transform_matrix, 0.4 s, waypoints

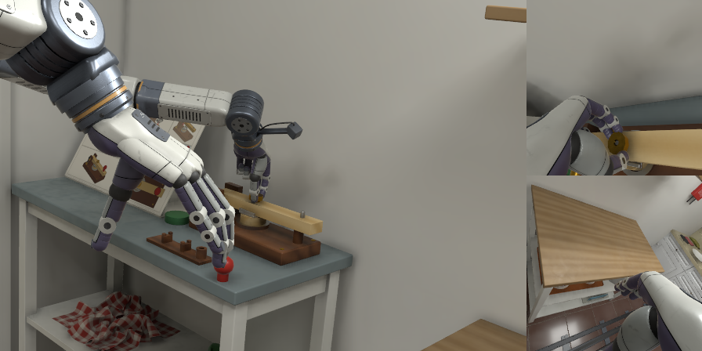R 488 -282 1161, 0 0 -100, 100 0 0, 96, tips 15 -12 123, 21 106 124, 4 106 125, -13 107 122, -28 104 102. L 600 575 981, 0 0 -100, -24 -97 0, 23, tips 16 -28 124, 24 -66 125, 6 -66 125, -10 -40 63, -21 -40 57. Base. Camera 562 -963 1409, 3 97 -24, 100 -1 8
right matrix: 0.000 1.000 0.000 0.488 1.000 0.000 0.002 -0.282 0.002 0.000 -1.000 1.161; gripper: 0.096; thumb: 0.015 -0.012 0.123; index: 0.021 0.106 0.124; middle: 0.004 0.106 0.125; ring: -0.013 0.107 0.122; little: -0.028 0.104 0.102
left matrix: 0.970 -0.242 -0.005 0.600 -0.242 -0.970 0.004 0.575 -0.006 -0.003 -1.000 0.981; gripper: 0.023; thumb: 0.016 -0.028 0.124; index: 0.024 -0.066 0.125; middle: 0.006 -0.066 0.125; ring: -0.010 -0.040 0.063; little: -0.021 -0.040 0.057
base: 0.000 0.000 0.000

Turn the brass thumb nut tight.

right matrix: 0.001 1.000 0.000 0.488 1.000 -0.001 0.000 -0.282 0.000 0.000 -1.000 1.161
left matrix: 0.448 -0.894 -0.002 0.600 -0.894 -0.448 -0.005 0.575 0.003 0.004 -1.000 0.981; gripper: 0.008; thumb: 0.016 -0.045 0.119; index: 0.022 -0.058 0.123; middle: 0.006 -0.058 0.122; ring: -0.010 -0.040 0.059; little: -0.021 -0.040 0.055
base: 0.000 0.000 0.001
